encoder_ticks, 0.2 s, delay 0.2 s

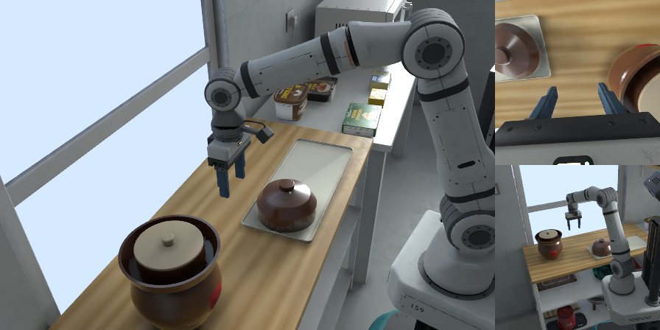R joints 63 17 94 0 69 15, 292 -455 231, 0 0 -100, 98 21 0, 66. Torso joints 388. Base. Camera 897 75 819, -65 -52 -56, -60 80 -5
2765,2238,3119,2050,2835,2219,66,388,0,0,2048

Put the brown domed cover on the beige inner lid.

2880,2190,3234,2047,2770,2106,66,388,0,0,2048
